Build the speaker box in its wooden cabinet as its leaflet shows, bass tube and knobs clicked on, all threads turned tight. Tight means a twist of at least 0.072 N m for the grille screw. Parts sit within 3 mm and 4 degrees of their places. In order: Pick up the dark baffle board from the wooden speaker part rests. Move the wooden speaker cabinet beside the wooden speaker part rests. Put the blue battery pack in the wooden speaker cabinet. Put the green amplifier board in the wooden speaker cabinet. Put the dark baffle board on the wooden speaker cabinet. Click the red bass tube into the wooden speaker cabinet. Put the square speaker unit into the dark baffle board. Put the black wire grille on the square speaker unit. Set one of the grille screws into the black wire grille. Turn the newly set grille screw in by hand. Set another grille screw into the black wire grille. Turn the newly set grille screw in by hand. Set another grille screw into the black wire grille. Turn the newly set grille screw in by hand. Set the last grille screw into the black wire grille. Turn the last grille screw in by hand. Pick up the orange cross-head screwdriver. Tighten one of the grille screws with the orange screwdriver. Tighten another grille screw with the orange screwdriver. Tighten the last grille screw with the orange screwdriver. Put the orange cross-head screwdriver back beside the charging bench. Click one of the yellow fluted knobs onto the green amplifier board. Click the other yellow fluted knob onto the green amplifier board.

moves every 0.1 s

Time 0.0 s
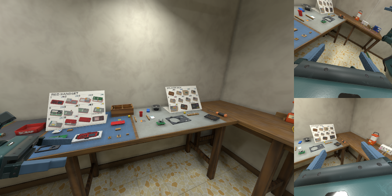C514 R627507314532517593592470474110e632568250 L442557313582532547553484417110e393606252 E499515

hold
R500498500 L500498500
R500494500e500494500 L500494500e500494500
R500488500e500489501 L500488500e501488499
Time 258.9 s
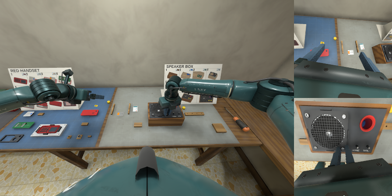C542 R531619343500600500592500539015e594548303 L428590353519571568597499474110e369542258 E500543

R500500500501448500500
R500500501500448500500
R500500501500447501500e499496501
R500500500501447501500
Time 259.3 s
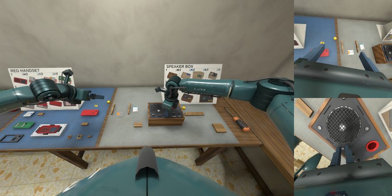C542 R531619343500600500538500592015e593547303 L428590353519571568597499474110e369542258 E500543

R500500499501447501500
R500500499500447500500
R500500500500447500500
R500500500501447501500
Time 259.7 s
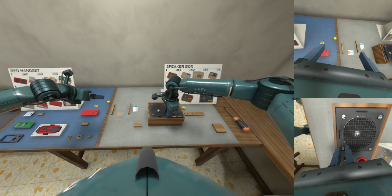C542 R531619343500600500462500593015e593546303 L428590353519571568597499474110e369542258 E500543

R500500500501451501500
R500500500500469500500
R500500500500488500500
hold
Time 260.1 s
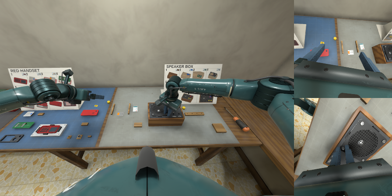C542 R531619343500600500424500565015e594546303 L428590353519571568597499474110e369542258 E500543

R500500500
hold
R500500500500500500485
R500500500
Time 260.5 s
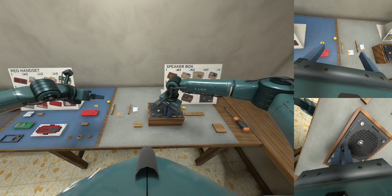C542 R531619343500600501424499565008e594546303 L428590353519571568597499474110e369542258 E500543

hold
hold
R500500500499512500500e500497500
R500500500499533500500
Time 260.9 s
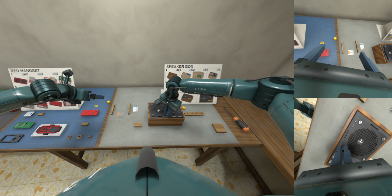C542 R531620343499600500433500574007e594546303 L428590353519571568597499474110e369542258 E500543

R500500500499547499500
R501500500499552499500
R501500500499553499500
R501500500500553499500
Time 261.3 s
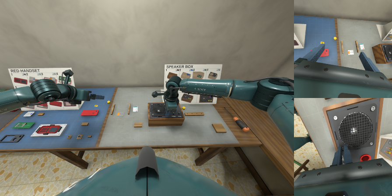C542 R531620343500600500503500600007e594547303 L428591353519571568597499474110e369542258 E500543

R501500500500553499500
R500500500499553499500
R501500500499553499500e499498501
R501500500499552499500
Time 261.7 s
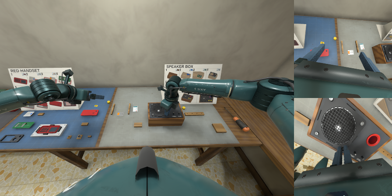C542 R531619343500600500572500569007e593547303 L428590353519571568597499474110e369542258 E500543

R501500500500553499500
R501500500500553499500
R501500500499553499500
R501500500499553499500
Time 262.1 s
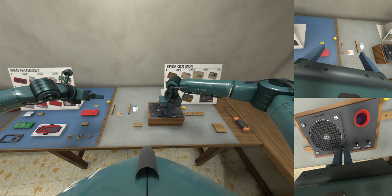C542 R531619343500600500600500499007e594548303 L428590353519571568597499474110e369542258 E500543

R501500500499553499500
R501500500499553499500
R501500500499553499500
R501500500499553499500
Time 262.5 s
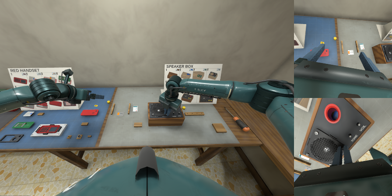C542 R531619343500600500570500429007e594549303 L428590353519571568597499474110e369542258 E500543

R501500500499553499500
R501500500499553499500
R501500500499553499500e500499500
R501500500499552499500
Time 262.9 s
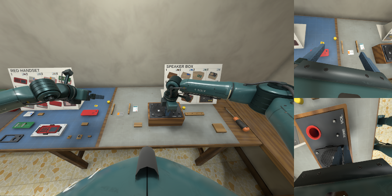C542 R531620343499600500500500400007e594551302 L428590353519571568597499474110e369542258 E500543

R501500500499541499500
R501500500499521499500
hold
hold
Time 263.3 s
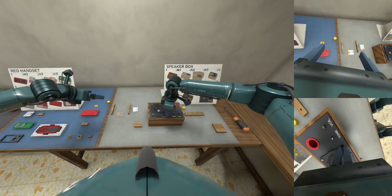C542 R531620343500600500472499404007e594551302 L428590353519571568597499474110e369542258 E500543

R501500500500499500510
hold
hold
hold
hold
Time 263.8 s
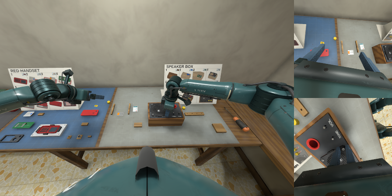C542 R531620343500600499472499404017e594551302 L428590353519571568597499474110e369542258 E500543

hold
R503486499500496498533
R507473498499492496500
R515471497499488494500
R524479496499485493500
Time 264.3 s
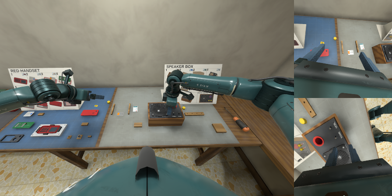C542 R534611342505600499483500402040e595546302 L428590353519571568597499474110e369542258 E500543

R532486495499483492500
R535491494500483491500
R538494493500483491500
R539496493501483492500
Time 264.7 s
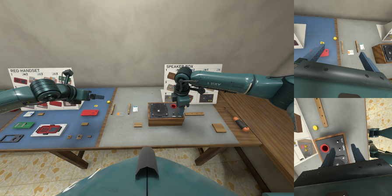C542 R549606340518598502508500400050e603542298 L428590353519571568597499474110e369542258 E500543

R542499493501483492500
R543501493502483492500e525494480
R543502494502484492500e525493477
R543503494503484492500e525496475
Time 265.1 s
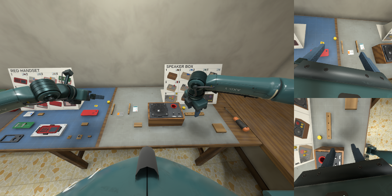C542 R567606337528596509532500405050e613539289 L428590353519571568597499474110e369542258 E500543

R544505494503483492500e526498471
R544506493504483493500
R544506493504484493500
R544506494505484493500
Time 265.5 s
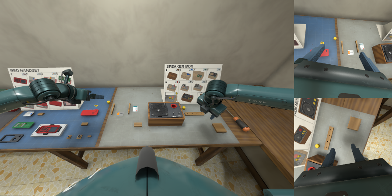C542 R586608334534591522554500416050e624539275 L428590353519571568597499474110e369542258 E500543

R544508495506483494500
R544508494506483494500
R544509494506484494500
R543509494506484494500
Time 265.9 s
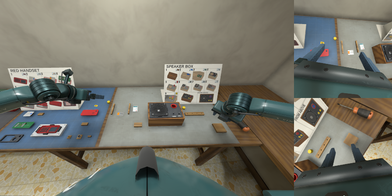C542 R605612332535586538573500432050e633541256 L428590353519571568597499474110e369542258 E500543

R543509495507483495500
R542509495508483496500
R541509495508484496500
R540510495508484496500
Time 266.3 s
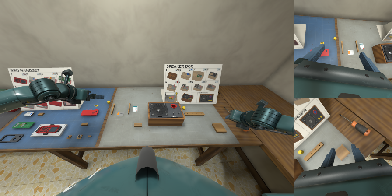C542 R623616330529579554588500452050e636542237 L428590353519571568597499474110e369542258 E500543

R539510496508483497500
R538510495509483497500
R536510495509484498500
R534510496509484498500
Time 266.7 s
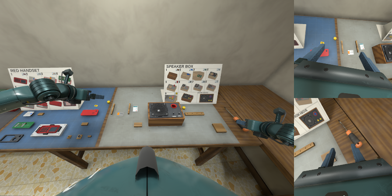C542 R639621328517571569597500476050e635541226 L428590353519571568597499474110e369542258 E500543

R532509497509483498500
R529509498509483499500
R522508499509484500500
R515508500508485500500
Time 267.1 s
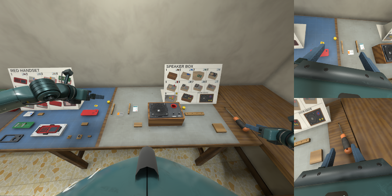C542 R651626326500561579600500500050e635540229 L428590353519571568597499474110e369542258 E500543

R507504501506490500500
hold
hold
hold
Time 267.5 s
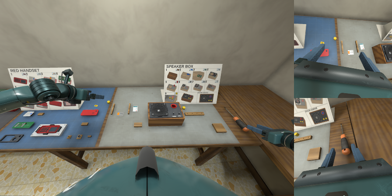C542 R653627326492557582600500509050e636542232 L428590353519571568597499474110e369542258 E500543

R501508507499499500500
R502517514
R501522516
R500522513500500499500
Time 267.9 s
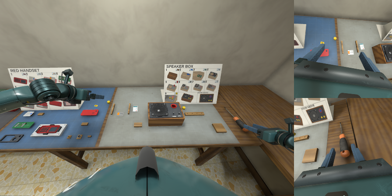C542 R653633331491558581599501511050e635545240 L428590353519571568597499474110e369542258 E500543

R499522511
R499520510
R500513507
hold
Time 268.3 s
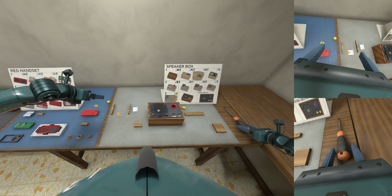C542 R653641335491558581599500511050e634550249 L428590353519571568597499474110e369542258 E500543

hold
hold
R500500500500500500460
R500500500500500500460
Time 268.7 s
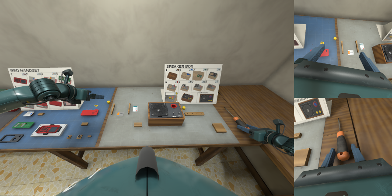C542 R653641335491558581599500511049e634550249 L428590353519571568597499474110e369542258 E500543

R500500500500500500460
R500500500500500500460
hold
hold
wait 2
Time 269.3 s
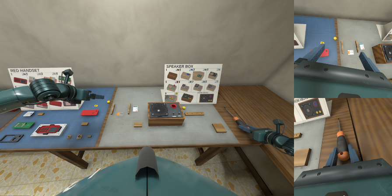C542 R653641335491558581599500511033e634550249 L428590353519571568597499474110e369542258 E500543

R500492500
R500483500
R500479500
R499482500
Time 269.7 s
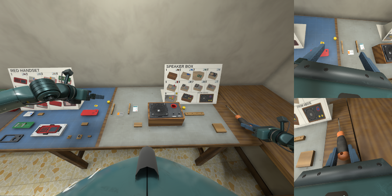C542 R653634335492558581599500510033e635547245 L428590353519571568597499474110e369542258 E500543

R500490500
R500496500
hold
hold
R503493512500507501500
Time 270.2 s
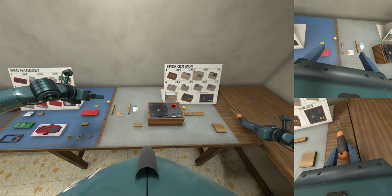C542 R653632335492558581599500511033e635545243 L428590353519571568597499474110e369542258 E500543

R506488524499514501500
R506485528498517502500
R505484524497517502500
R501483520495517503500
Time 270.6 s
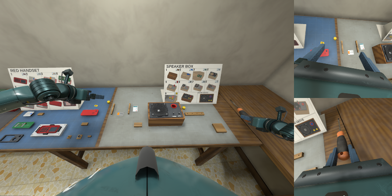C542 R655627345509560579599502487033e635545245 L428590353519571568597499474110e369542258 E500543

R497484516494516505500
R494483514494515506500
R490483511493514507500
R485483506491512507500
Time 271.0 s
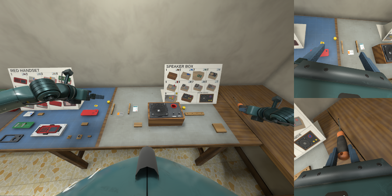C542 R653619351521569569593508465033e634544247 L428590353519571568597499474110e369542258 E500543

R481482502490510508500
R476481499489509509500
R473481495488508510500
R470479492487506510500
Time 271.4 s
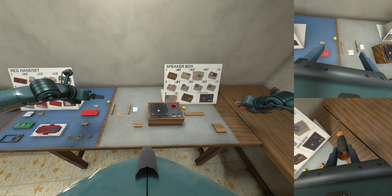C542 R643611350520582554586512450033e634542248 L428590353519571568597499474110e369542258 E500543

R469477489486504509500
R470478487487502508500
R475481487490500507500
R486489492494500504500
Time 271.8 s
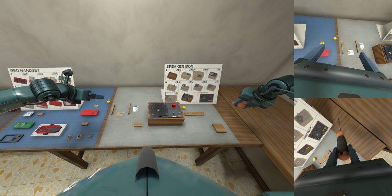C542 R631602345511592537582513444033e634540250 L428590353519571568597499474110e369542258 E500543

hold
hold
hold
R498493501497492501500
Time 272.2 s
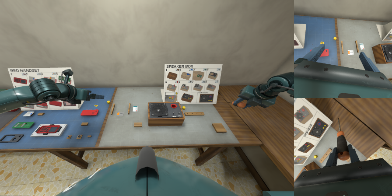C542 R630601345510593535582512444033e634540250 L428590353519571568597499474110e369542258 E500543

R496486501494485502500
R494484502493482503500
R494488502492482503500
R494491503492482502500
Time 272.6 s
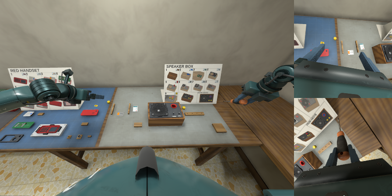C542 R628596345499597526593511464033e633539255 L428590353519571568597499474110e369542258 E500543

R493493504492483501500
R493495504492483501500
R493496504492483500500
R494497503492482499500
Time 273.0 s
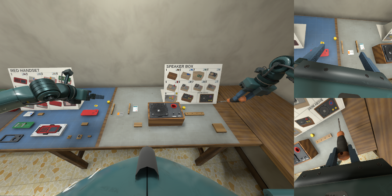C542 R625594346492599512599509487033e630538263 L428590353519571568597499474110e369542258 E500543

R494497503492482499500
R494498504492483499500
R494498504492483498500
R494499504492482498500e486494523
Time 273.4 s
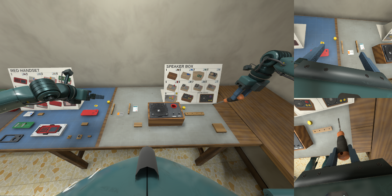C542 R623593348493600498599507512033e625538273 L428590353519571568597499474110e369542258 E500543

R495500504493482497500
R495499504493482496500
R495500504493482496500
R496501505493483496500
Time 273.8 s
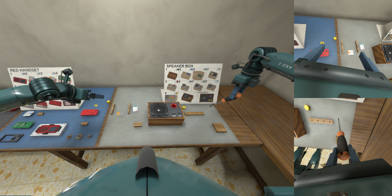C542 R620592350500599485592506538033e619535282 L428589353519571568597499474110e369542258 E500543

R496502505493483495500
R496502505493482494500
R496502505494482494500
R496502505494482494500
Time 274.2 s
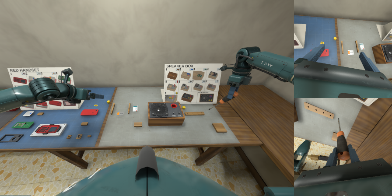C542 R619592352513596477580504560033e613535289 L428589353519571568597499474110e369542258 E500543

R497502505495483494500
R497502505495483493500
R497503505495482493500
R497503506496482493500
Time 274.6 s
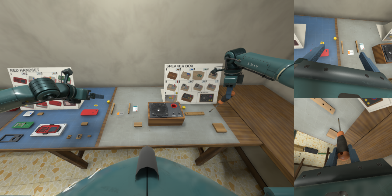C542 R618593354527593474565503576033e609535293 L428589353519571568597499474110e369542258 E500543

R498504506497482493500
R498504506497482492500
R498505505497483492500
R499506505498483492500
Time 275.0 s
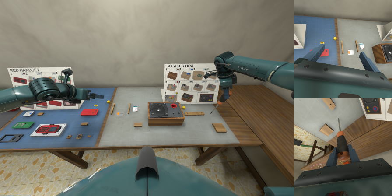C542 R616595357545587480540501592033e607535294 L428589353519571568597499474110e369542258 E500543

R500507504498484493500
R500508502499490495500
R500510501
R500511500500499500500
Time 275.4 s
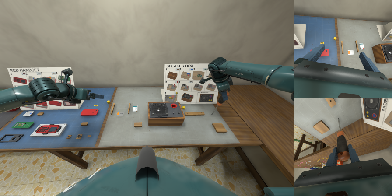C542 R616599358554583486525500597033e607536295 L428589353519571568597499474110e369542258 E500543

R500510500
R500511500
R501511500
hold
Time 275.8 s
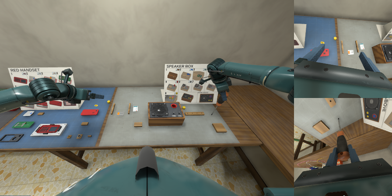C542 R616599359555582486525500597033e607536296 L428590353519571568597499474110e370542259 E500543

hold
R500508500500500502507
R499505501500500503500
R500504501502501508500
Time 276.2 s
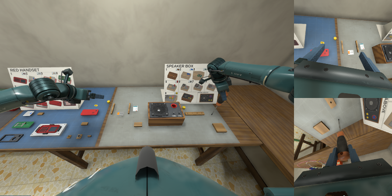C542 R616599359553584486524500597033e607536295 L428589353519571568597499474110e369542258 E500543

R500504500504501513500
R500504499504500517500
R500503499504500517507
R500503500504501517500
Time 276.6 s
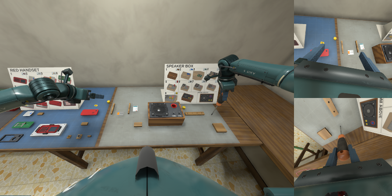C542 R616599358533594492524500597033e612536290 L428589353519571568597499474110e369542258 E500543

R500502500504501517500
R501502500504500517500
R500501500505500516507
R500501500505500516500
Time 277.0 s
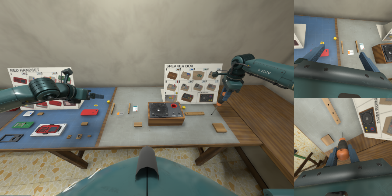C542 R616600358510599497524500597032e617538285 L428589353519571568597499474110e369542258 E500543

R500501501504500515500
R500500501502501510500
hold
R499500500501500501500
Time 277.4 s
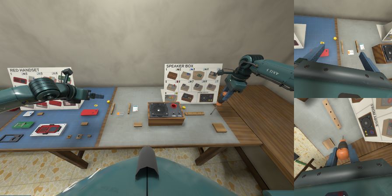C542 R615600358498600500525501597032e619539283 L428589353519571568597499474110e369542258 E500543

hold
hold
R501490500499500499490
R501481500
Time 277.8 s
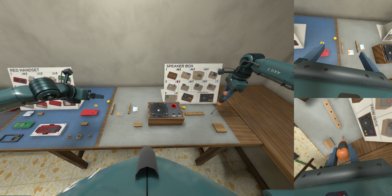C542 R616597358499600500525500597031e619539282 L428589353519571568597499474110e369542258 E500543

R500484500500501499500
hold
hold
hold
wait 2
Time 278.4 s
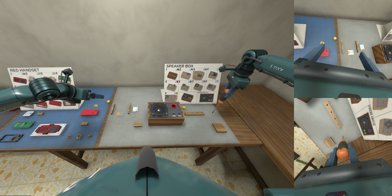C542 R616595358500600500526500597031e619537282 L428589353519571568597499474110e369542258 E500543

R490487499e500491500
R479474497
R466469494500499500500
R457473492
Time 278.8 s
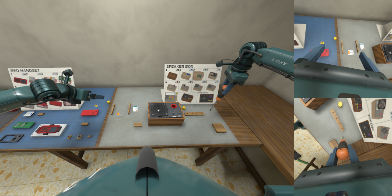C542 R605586356500600500525500597031e619534282 L428590353519571568597499474110e369542258 E500543

R452476492
R450479492
R449482491
R449483491499500500500
